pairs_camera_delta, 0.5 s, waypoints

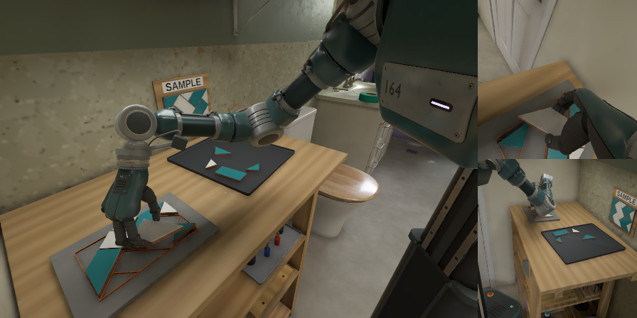R -194 150 466, 11 80 59, -25 60 -76, 44, tips 15 16 124, 24 76 125, 6 76 125, -10 43 56, -22 42 51. Base. Camera 424, -1 -87 -49

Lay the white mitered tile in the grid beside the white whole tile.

position x=-28 y=+27 z=-27 rotation rx=+0.0 ry=-14.1 rz=-8.3 grip=-15 thumb thumb_x=+1 thumb_y=+13 thumb_z=-2 index index_x=+0 index_y=-7 index_z=-1 middle middle_x=+0 middle_y=-6 middle_z=-1 ring ring_x=+0 ring_y=-1 ring_z=+0 little little_x=+1 little_y=+0 little_z=+0 | base forward=+0 left=+0 turn_left=+0.0
